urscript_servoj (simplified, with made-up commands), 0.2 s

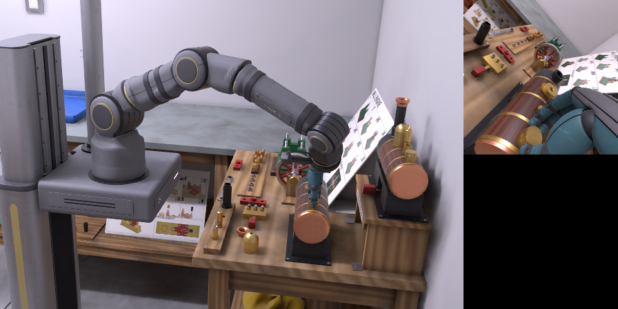R joints 19 52 -3 60 37 84 -119, 542 -82 147, 0 0 -100, 2 100 0, 20, tips 13 19 104, 20 52 106, 5 52 106. Torso joints 584. Base. Camera 505 -1173 636, -13 93 -34, 99 15 4
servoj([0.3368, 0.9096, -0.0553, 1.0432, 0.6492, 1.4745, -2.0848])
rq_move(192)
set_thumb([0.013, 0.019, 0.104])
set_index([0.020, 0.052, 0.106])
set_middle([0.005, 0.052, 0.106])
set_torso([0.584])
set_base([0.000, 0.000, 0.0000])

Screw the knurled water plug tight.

rq_move(247)
set_thumb([0.014, 0.037, 0.100])
set_index([0.019, 0.045, 0.103])
set_middle([0.005, 0.045, 0.102])
set_base([0.000, 0.000, 0.0002])
